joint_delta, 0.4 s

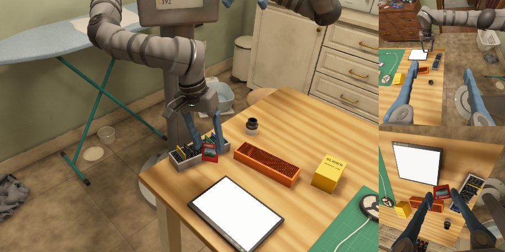R joints 75 7 -66 52 -142 103 48, 695 -11 126, 11 22 -97, -62 -75 -24, 49. L joints 55 50 -11 144 -127 113 -25, 398 150 395, 49 -60 -63, -85 -49 -20, 124. Camera 1285 -156 669, -77 12 -62, 16 99 -1

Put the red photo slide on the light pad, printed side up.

R511457418455479287377495 L499500501500500499500500
